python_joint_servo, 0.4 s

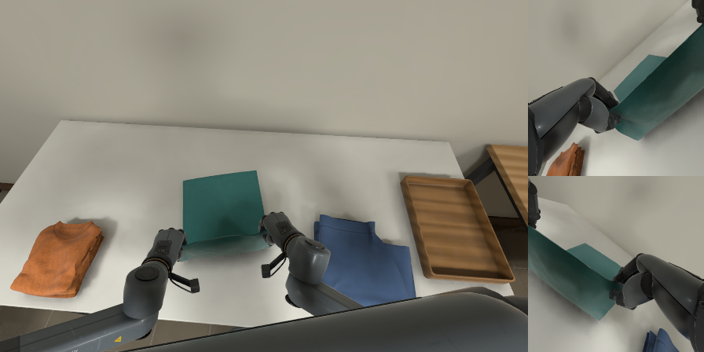R joints -18 27 -48 106 -32 -35 65, 388 -59 962, 15 21 -97, 97 13 19, 0, tips 18 43 122, 24 58 125, 6 57 124, -13 51 121. L joints 9 62 -77 112 -35 -53 100, 386 182 962, 18 6 -98, -98 13 -17, 0, tips 15 -45 122, 24 -55 124, 6 -57 125, -13 -50 121. Torso joints 927. Base. Head -9 56. Camera 120 -11 1670, 55 -9 -83, -16 -99 0
right.servo_j([-0.310, 0.477, -0.830, 1.857, -0.553, -0.605, 1.128])
right.gripper.move(0.000)
right.move_thumb(0.018, 0.043, 0.122)
right.move_index(0.024, 0.058, 0.125)
right.move_middle(0.006, 0.057, 0.124)
right.move_ring(-0.013, 0.051, 0.121)
left.servo_j([0.155, 1.079, -1.341, 1.960, -0.605, -0.917, 1.745])
left.gripper.move(0.000)
left.move_thumb(0.015, -0.045, 0.122)
left.move_index(0.024, -0.055, 0.124)
left.move_middle(0.006, -0.057, 0.125)
left.move_ring(-0.013, -0.050, 0.121)
torso.move(0.927)
base.move(0.000, 0.000, 0.000)
head.move(-0.157, 0.979)

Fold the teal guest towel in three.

right.servo_j([-0.129, 0.508, -0.874, 1.835, -0.213, -0.768, 1.031])
right.move_thumb(0.022, 0.072, 0.107)
right.move_index(0.022, 0.037, 0.116)
right.move_middle(0.006, 0.047, 0.119)
left.servo_j([0.275, 1.051, -1.348, 1.937, -0.268, -0.888, 1.572])
left.move_thumb(0.021, -0.072, 0.107)
left.move_index(0.023, -0.037, 0.115)
left.move_middle(0.006, -0.046, 0.119)
head.move(-0.156, 0.977)
